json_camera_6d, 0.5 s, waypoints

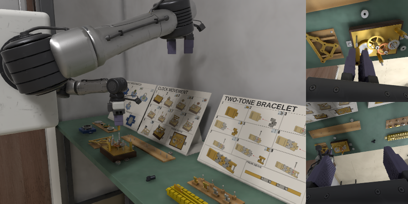R 108 -206 1000, 2 98 17, 54 14 -83, 94. L -160 95 1158, 2 98 17, 23 16 -96, 10. Base. Camera 424, -2 -98 -17
{"right": {"position": [0.108, -0.206, 1.000], "rotation": [0.840, -0.108, 0.532, 0.543, 0.138, -0.828], "gripper": 0.094}, "left": {"position": [-0.160, 0.095, 1.158], "rotation": [0.973, -0.060, 0.224, 0.231, 0.165, -0.959], "gripper": 0.010}, "base": [0.000, 0.000, 0.000]}

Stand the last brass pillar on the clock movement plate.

{"right": {"position": [0.108, -0.207, 1.000], "rotation": [0.840, -0.110, 0.532, 0.543, 0.138, -0.829], "gripper": 0.094}, "left": {"position": [-0.160, 0.111, 1.161], "rotation": [0.976, -0.059, 0.210, 0.217, 0.165, -0.962], "gripper": 0.000}, "base": [0.000, 0.000, 0.000]}
